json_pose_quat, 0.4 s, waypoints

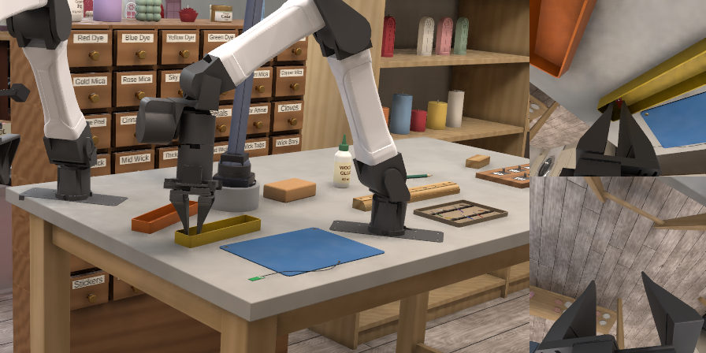R 400 -296 115, -4 0 -100, 3 100 0, 75. L 256 -2 15, 20 3 -98, -20 98 -1, 14. Camera 1592 392 432, -95 -20 -22, -22 98 5
{"right": {"position": [0.400, -0.296, 0.115], "rotation": [0.021, -0.016, -1.000, -0.002], "gripper": 0.075}, "left": {"position": [0.256, -0.002, 0.015], "rotation": [0.101, -0.102, 0.990, 0.007], "gripper": 0.014}}

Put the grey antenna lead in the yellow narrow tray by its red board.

{"left": {"position": [0.254, 0.000, 0.028], "rotation": [0.100, -0.105, 0.989, 0.010]}}
